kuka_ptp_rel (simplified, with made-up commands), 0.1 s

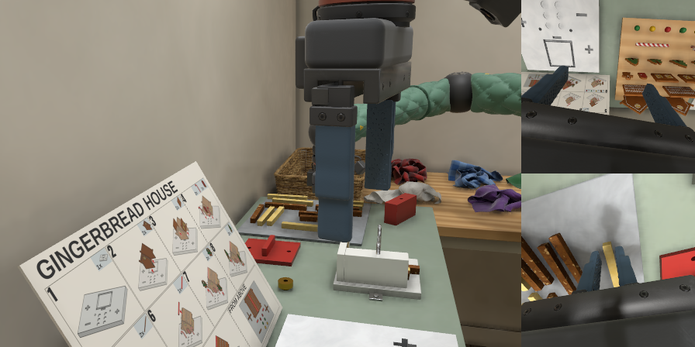R joints 89 37 -96 101 -93 84 -124, 782 -108 50, 0 0 -100, -13 99 0, 22. L joints 29 105 -13 114 109 -99 21, 519 631 347, 0 0 -100, 0 100 0, 110. Torso joints 623. Base. Camera 436 969 453, 42 -87 -25, -90 -43 -2

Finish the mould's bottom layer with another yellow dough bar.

R: PTP_REL {A1 -0.25, A2 0.09, A3 -0.06, A4 0.08, A5 -0.32, A6 -0.36, A7 0.27}
